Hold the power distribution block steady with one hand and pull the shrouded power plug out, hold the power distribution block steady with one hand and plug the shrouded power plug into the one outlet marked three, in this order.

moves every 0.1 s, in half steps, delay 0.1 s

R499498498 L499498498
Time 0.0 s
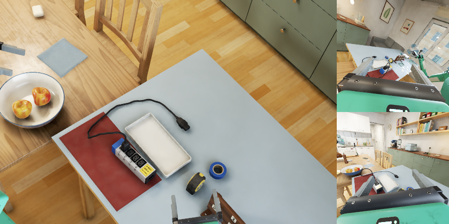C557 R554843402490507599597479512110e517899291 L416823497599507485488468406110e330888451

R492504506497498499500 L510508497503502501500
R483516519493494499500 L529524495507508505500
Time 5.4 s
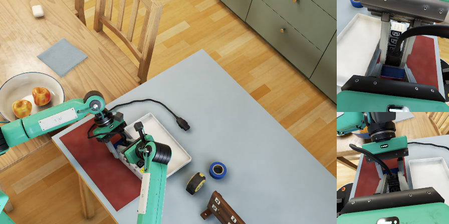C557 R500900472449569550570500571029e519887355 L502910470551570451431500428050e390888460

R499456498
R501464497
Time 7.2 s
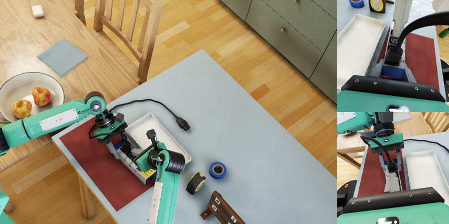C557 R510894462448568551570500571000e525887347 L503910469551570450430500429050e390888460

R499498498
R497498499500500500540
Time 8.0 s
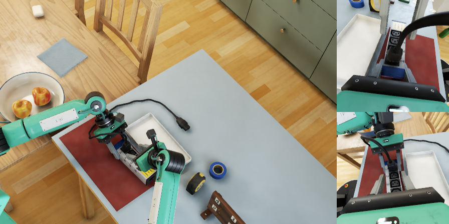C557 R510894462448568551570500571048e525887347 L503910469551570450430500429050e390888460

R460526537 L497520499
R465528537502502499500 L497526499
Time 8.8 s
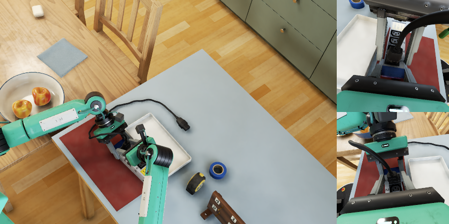C557 R502900470448568552571500571045e520888353 L503910469552569450430501429050e391888460

R497498499498500501490
R497498499498500501490
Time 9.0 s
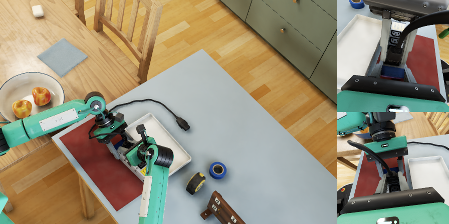C557 R502900470448568552571499571030e520888353 L503910469552569450430501429050e391888460

R497498499500500500490
hold
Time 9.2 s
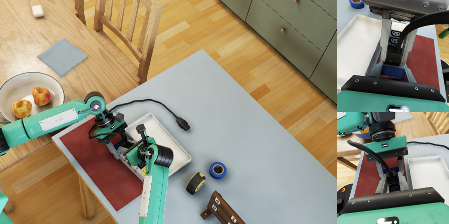C557 R502900470448568552571500571030e520888353 L503910469552569450430501429050e391888460

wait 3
R497492499
R497486499
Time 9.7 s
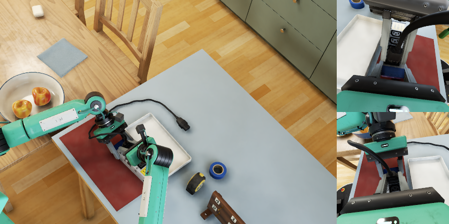C557 R502900470449568552571499570030e520888353 L503910469552569450430501429050e391888460

R497480499
R499478498
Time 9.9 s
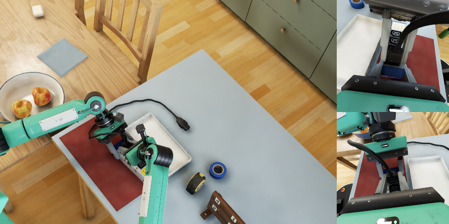C557 R502900470449568552571499570030e520888353 L503910469552569450430501429050e391888460

R500484500
R501486502
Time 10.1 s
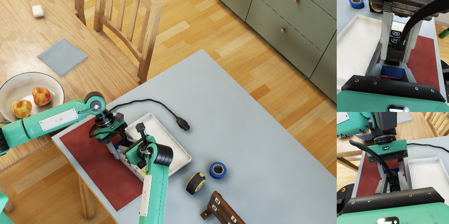C557 R501897470449568552571499571030e520887353 L503910469552569450430501429050e391888460

R500486500
R500488500e496498506
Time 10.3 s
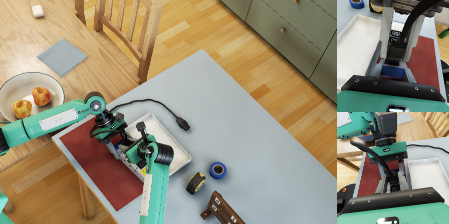C557 R502896470448568552571500571030e521887354 L503910469552569450430501429050e391888460

R500488500e495500507
R498488501
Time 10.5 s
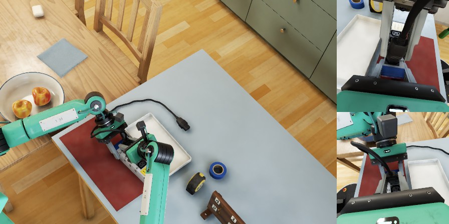C557 R502894470448568552571500571030e521886354 L503910469552569450430501429050e391888460

R501488502
R501490502
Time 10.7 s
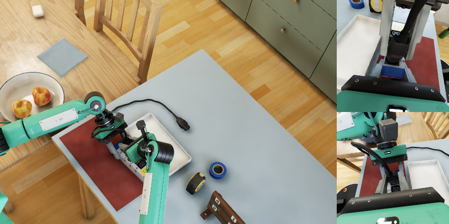C557 R501893470448568552571500571030e520886354 L503910469552569450430501429050e391888460

R500494500
hold
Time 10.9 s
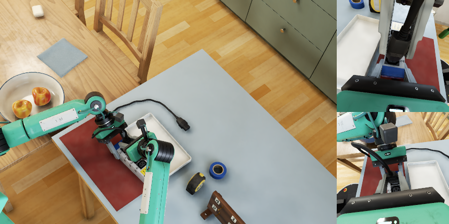C557 R502892470448568552571500571030e521886355 L503910469552569450430501429050e391888460

hold
hold
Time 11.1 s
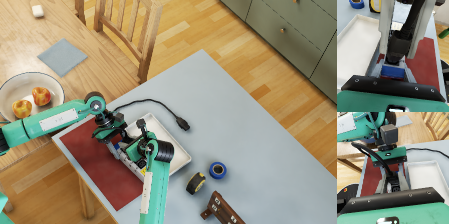C557 R501892470448568552571500571030e521886355 L503910469552569450430501429050e391888460

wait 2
R502502504
hold
R501502502
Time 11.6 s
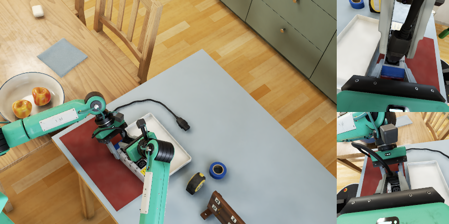C557 R502892471448568552571500571030e521886355 L503910469552569450430501429050e391888460

hold
hold
R517500485
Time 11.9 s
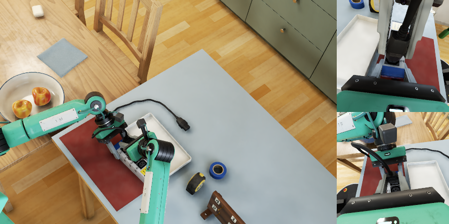C557 R502892471448568552571500571030e521886355 L503910469552569450430501429050e391888460

R532502469
R538508459
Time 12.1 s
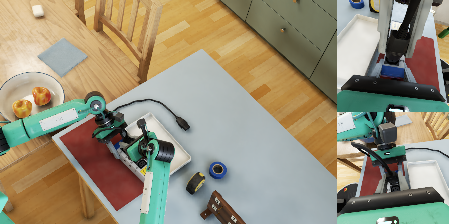C557 R503892470449568552571500571030e522886354 L503910469552569450430501429050e391888460

R539514461
R531516472
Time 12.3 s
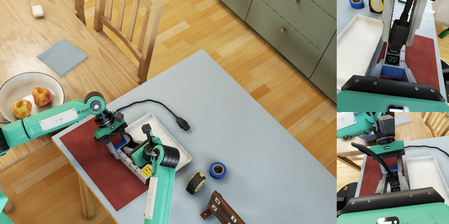C557 R507893465449568552571500571030e524886350 L503910469552569450430501429050e391888460

R520518481
R507514492
